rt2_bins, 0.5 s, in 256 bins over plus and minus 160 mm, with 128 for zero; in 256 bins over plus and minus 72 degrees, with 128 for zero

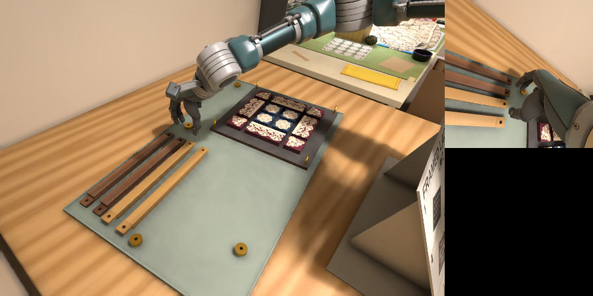R 678 -136 77, -2 0 -100, 88 -47 -2, 52, tips 15 14 124, 24 81 126, 6 80 125, -10 40 66, -22 39 60. Base. Camera 407 396 522, 23 -71 -66, -94 -34 3

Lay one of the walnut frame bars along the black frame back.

0 184 176 118 128 127 151 117 128 128 128 128 128 128 128 128 128 128 128 128 128 128 128 128 128 128
